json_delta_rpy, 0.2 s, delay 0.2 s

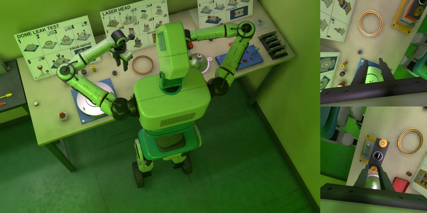R 345 -161 1007, 0 1 -100, 96 28 0, 34. L 391 167 1043, 0 0 -100, -80 -60 0, 40. Base. Camera -540 285 2506, 39 -16 -91, -28 -96 5

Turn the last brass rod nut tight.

{"right": {"position": {"x": 0.1, "y": 0.9, "z": -0.2}, "rotation": {"roll": 0.1, "pitch": 0.1, "yaw": 23.3}}}
